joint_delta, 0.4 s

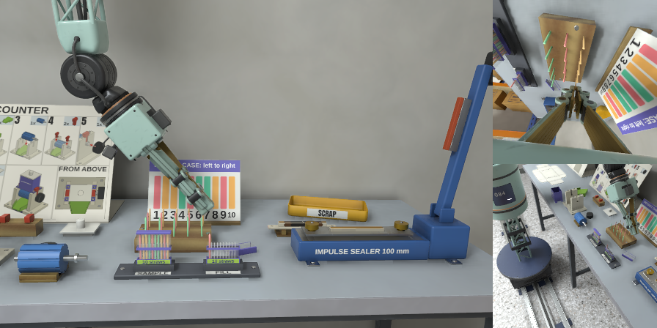R joints -49 57 115 54 -35 -6, 692 517 82, 64 2 -77, 1 100 3, 3. Torso joints 259. Camera 698 -339 332, 10 98 -19, 100 -9 3

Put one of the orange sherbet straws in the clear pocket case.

R497460507564514424501
